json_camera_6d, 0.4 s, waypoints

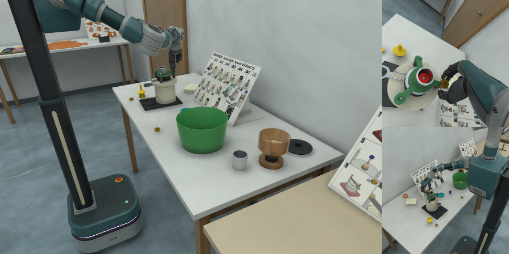R -100 -335 1446, 4 89 46, -15 -45 88, 31, tips 15 24 124, 24 69 126, 6 70 126, -10 40 65, -22 40 58. Base. Camera 1333, -4 -88 -48
{"arm": {"position": [-0.100, -0.335, 1.446], "rotation": [-0.988, 0.103, -0.112, -0.146, -0.448, 0.882], "gripper": 0.031, "thumb": [0.015, 0.024, 0.124], "index": [0.024, 0.069, 0.126], "middle": [0.006, 0.070, 0.126], "ring": [-0.010, 0.040, 0.065], "little": [-0.022, 0.040, 0.058]}, "base": [0.000, 0.000, 0.000]}

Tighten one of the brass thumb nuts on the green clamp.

{"arm": {"position": [-0.099, -0.337, 1.447], "rotation": [-0.626, 0.383, -0.679, -0.779, -0.270, 0.566], "gripper": 0.021, "thumb": [0.015, 0.030, 0.125], "index": [0.024, 0.064, 0.126], "middle": [0.006, 0.063, 0.126], "ring": [-0.010, 0.040, 0.066], "little": [-0.021, 0.039, 0.059]}, "base": [0.000, 0.000, 0.000]}
